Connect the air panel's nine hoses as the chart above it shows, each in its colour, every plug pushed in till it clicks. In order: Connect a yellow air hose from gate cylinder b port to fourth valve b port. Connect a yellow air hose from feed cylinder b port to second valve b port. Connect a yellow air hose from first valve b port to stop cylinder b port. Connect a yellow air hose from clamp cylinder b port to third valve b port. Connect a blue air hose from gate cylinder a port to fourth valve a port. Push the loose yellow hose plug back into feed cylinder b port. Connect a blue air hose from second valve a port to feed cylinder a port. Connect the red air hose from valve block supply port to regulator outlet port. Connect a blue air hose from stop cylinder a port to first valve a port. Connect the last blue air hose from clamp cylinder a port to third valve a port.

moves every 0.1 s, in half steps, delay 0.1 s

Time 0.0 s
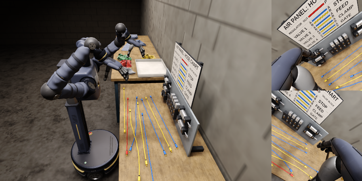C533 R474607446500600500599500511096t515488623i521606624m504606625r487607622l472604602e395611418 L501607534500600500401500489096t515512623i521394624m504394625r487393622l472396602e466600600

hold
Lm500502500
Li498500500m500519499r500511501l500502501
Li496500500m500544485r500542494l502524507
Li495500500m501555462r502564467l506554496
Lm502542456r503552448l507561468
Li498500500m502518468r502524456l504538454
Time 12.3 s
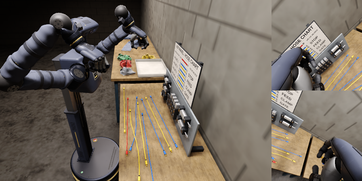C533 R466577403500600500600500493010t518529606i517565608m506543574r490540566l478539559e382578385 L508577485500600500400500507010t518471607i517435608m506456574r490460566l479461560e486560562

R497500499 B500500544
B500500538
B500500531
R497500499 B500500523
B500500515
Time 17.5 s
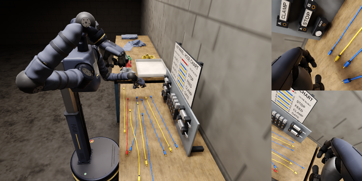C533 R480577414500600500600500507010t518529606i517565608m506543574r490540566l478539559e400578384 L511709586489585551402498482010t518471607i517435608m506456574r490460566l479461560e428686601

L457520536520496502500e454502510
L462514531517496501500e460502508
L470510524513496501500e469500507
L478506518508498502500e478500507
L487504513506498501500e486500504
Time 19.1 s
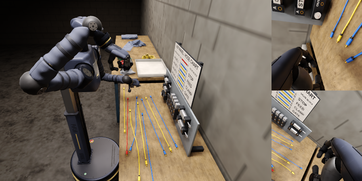C533 R488583413499600492599502513010t518529606i517565608m506543574r490540566l478539559e406579381 L501713595486577563402500479010t518471607i517435608m506456574r490460566l479461560e417686604

R569566504481482500500e557520481
R573578507480478498500e561530481
R572588509480476498500e564540481
R571598512479474497500e564552481
R567606517480472494500e559562482
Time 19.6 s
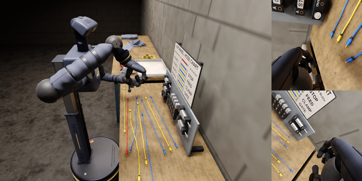C533 R507605414502596474595506532010t518529606i517565608m506543574r490540566l478539559e423587377 L501713595486577563402500479010t518471607i517435608m506456574r490460566l479461560e417687604

R559610519481470493500e553572483
R550610523482470490500e545584486
R539610525484470489500e534588490
R528606525487472487500
R516598525489474486500e505592497 Le498500501
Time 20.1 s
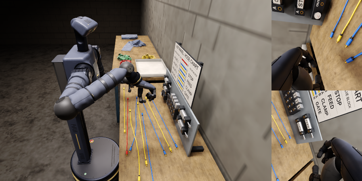C533 R520634420519590462583506555010t518529606i517565608m506543574r490540566l478539559e433608374 L501713595486577563402500479010t518471607i517435608m506456574r490460566l479461560e417687604

R508590524489476486500e493586500
R498582520490480485500e482580504
R493570519490482485500e473574505
R485560514492486486500e468564508
R483548511493488488500e466554510
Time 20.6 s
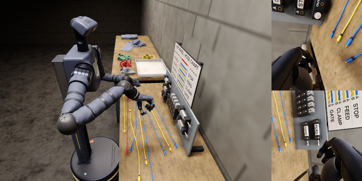C533 R520655425537583458572502569010t518529606i517565608m506543574r490540566l478539559e428628375 L501713595486577563402500478010t518471607i517435608m506456574r490460566l479461560e417686604

R484538508493492488500e465544508
R484530505494494490500e468534508
R487522501495494492500e469524507
R488516500497496495500
R493510500496498498500
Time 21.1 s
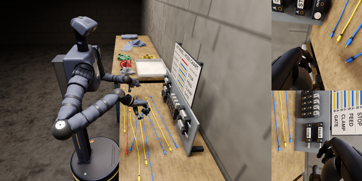C533 R517662426547577457568500573010t518529606i517565608m506543574r490540566l478539559e420637377 L501713595486577563402500478010t518471607i517435608m506456574r490460566l479461560e417686604

hold
R500500500500500500500
hold
R498500501
hold
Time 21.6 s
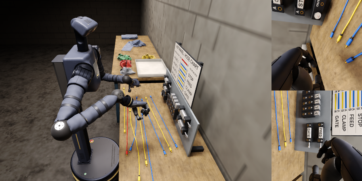C533 R516663425547577456568500573010t518529606i517565608m506543574r490540566l478539559e419637377 L501713595486577563402500478010t518471607i517435608m506456574r490460566l479461560e417686604

R504524502500504500500 L503510501
R510556501500508500500 L510526501
R522580501500514500500e520522506 L523534502
R531592500500518500500e524570527 L534532502
R542596502500520500500e527604547 L546530502
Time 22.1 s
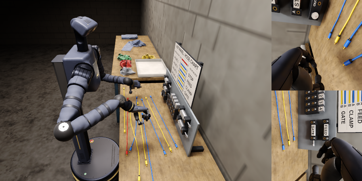C533 R520678425543576452575500566010t518529606i517565608m506543574r490540566l478539559e423644379 L505719596486576563402500478010t518471607i517435608m506456574r490460566l479461560e420687602

R549596507500522500500 L554526504
R556594507502522499500 L558522506
R559592508502522499500 L564520507500502500500
R561590507500524500500 L567520505
R563590506500524500500 L570518506
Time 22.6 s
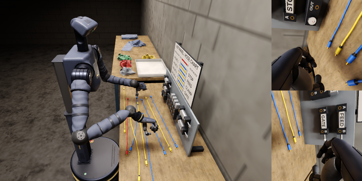C533 R535703427531577444587500549010t518529606i517565608m506543574r490540566l478539559e432670398 L522725597486576563402500479010t518471607i517435608m506456574r490460566l479461560e432687597

R564590505499524498500 L570518506
R564588505499524498500 L570520506
R561586504500524500500 L567522505499502498500
R557584504502524499500 L563524506
R544574503502520499500 L550526504
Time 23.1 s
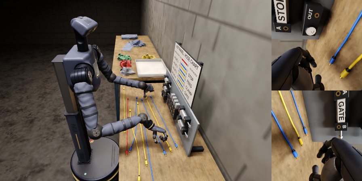C533 R551727428518577438596500529010t518529606i517565608m506543574r490540566l478539559e446683420 L540731599486576563402500479010t518471607i517435608m506456574r490460566l479461560e447684590

R529560501500514500500 L533530500
R513538499500508500500 L514522500
L504508500
R499502498
hold
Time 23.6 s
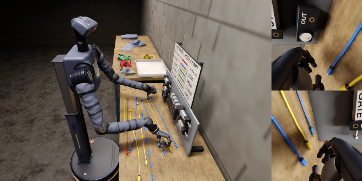C533 R555735428514577437598500522010t518529606i517565608m506543574r490540566l478539559e450684427 L545735599487577563402500480010t518471607i517435608m506456574r490460566l479461560e452683588

hold
hold
R501524494496500498500
R503548489493500497500
R501554490494500499500
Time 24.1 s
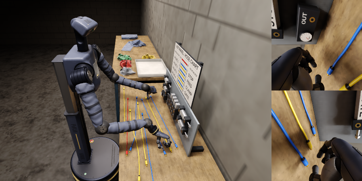C533 R555740427515575436598500522010t518529606i517565608m506543574r490540566l478539559e451685429 L545735599487577563402500480010t518471607i517435608m506456574r490460566l479461560e451683588

R501542494494500499500
R499532498
R498524501
R498512501
R500504500500498500500
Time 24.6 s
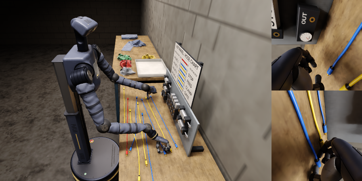C533 R555748426515573434598500522010t517529606i518565608m506543574r490540566l478539559e452686432 L545735599487577563402500480010t518471607i517435608m506456574r490460566l479461560e451683588

hold
hold
Rt501504500i501496500
Rt501505500
Ri501495500
Ri500495500
